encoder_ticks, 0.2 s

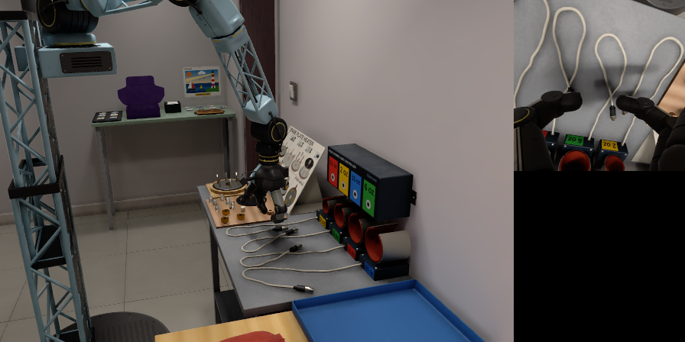R joints 57 78 27 96 -74 27 -75, 561 -355 97, 0 2 -100, -10 99 2, 46, tips 0 -36 158, 30 125 157, 0 33 160, -30 125 157. Torso joints 906. Camera 98 -1534 668, 32 89 -32, 94 -35 -2
2702,2939,2353,3142,1211,2351,1193,46,0,-36,158,30,125,157,0,33,160,-30,125,157,906

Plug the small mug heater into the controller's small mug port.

2738,2999,2415,3087,1236,2394,966,46,0,-36,158,30,125,157,0,33,160,-30,126,157,906
